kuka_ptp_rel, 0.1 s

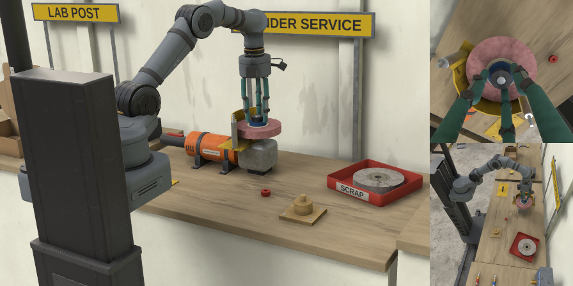R joints -25 38 44 64 -25 85 152, 650 -39 192, 0 0 -100, -17 -98 0, 49. Torso joints 750. Camera -927 -972 753, 77 54 -33, 55 -83 -6

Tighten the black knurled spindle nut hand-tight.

PTP_REL {A1 1.27, A2 -1.62, A3 -0.48, A4 0.92, A5 0.27, A6 -0.59, A7 -9.14}
